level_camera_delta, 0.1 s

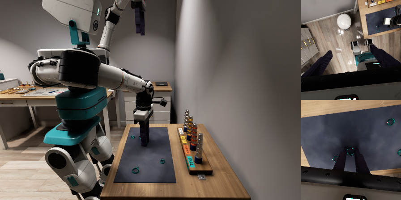R -31 407 616, 0 100 0, -28 0 -96, 25. L -55 -94 963, 0 100 0, -12 0 -99, 128. Base. Camera 420, -1 31 95, 100 2 0

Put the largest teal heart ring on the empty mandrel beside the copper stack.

R502483500500500500475 B500500500
